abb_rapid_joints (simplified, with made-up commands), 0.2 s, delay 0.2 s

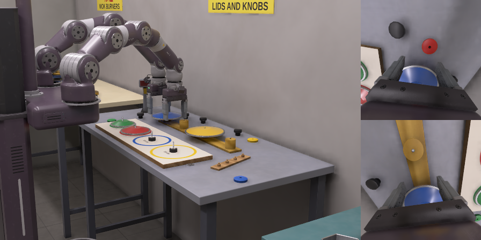R joints -22 56 16 57 -1 51 -66, 550 11 44, 0 -1 -100, -100 3 -1, 80. L joints -3 49 18 68 1 44 -89, 555 159 43, -1 -1 -100, 100 -3 -1, 80. Torso joints 623. Base. Camera -480 -1699 512, 51 83 -24, 85 -53 -1
T_ROB_R: MoveAbsJ [-22.4,55.8,16.1,57.0,-0.6,50.8,-65.5], v10, fine, tool0;
T_ROB_R: g_MoveTo 80.1;
T_ROB_L: MoveAbsJ [-3.3,49.2,18.4,68.2,0.6,44.4,-89.1], v10, fine, tool0;
T_ROB_L: g_MoveTo 80.1;
Set_torso [622.7];
Set_base [0.0,0.0,0.0];

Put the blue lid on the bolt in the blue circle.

T_ROB_R: MoveAbsJ [-22.9,56.4,16.0,56.5,-0.6,50.6,-65.1], v20, fine, tool0;
T_ROB_L: MoveAbsJ [-3.8,49.4,18.5,68.0,0.6,44.0,-88.6], v30, fine, tool0;
